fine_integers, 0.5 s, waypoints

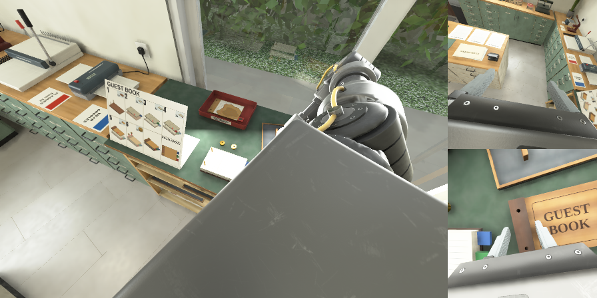R 225 -478 30, 22 -33 -92, -83 -55 0, 52. L 398 563 626, 79 26 -56, 31 -95 0, 110. Base. Head -46 56. Camera 99 -52 754, 39 -40 -83, -72 -69 0
22532,-47757,3045,25573,-13766,5221,5219,39822,56256,62610,-26168,-4096,-13902,11000,0,0,0,-8062,9767

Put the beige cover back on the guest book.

22610,-47658,2367,25605,-13774,5232,1219,39828,56274,62593,-26169,-4101,-13911,11000,15,-3,0,-8038,9765
